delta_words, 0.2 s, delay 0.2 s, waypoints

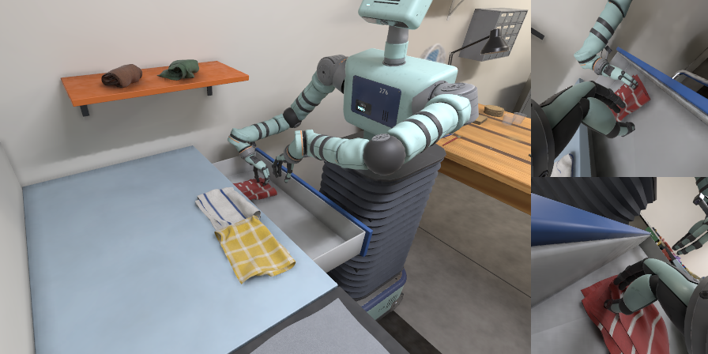R 9 720 1107, 13 98 -12, 71 -17 -68, 30, tips 13 18 105, 18 61 105, 4 61 105. L 81 601 954, -4 100 -3, 57 0 -82, 29, tips 13 -18 104, 18 -60 105, 3 -60 105. Base. Camera 1414, 2 53 85, 100 -3 0

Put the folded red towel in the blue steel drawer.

R right 3 down 1 near 4 tipaway 0 close 7t500506499i500498499m500497500 L right 0 open 1t500500500i500500500m500500500 B500500500
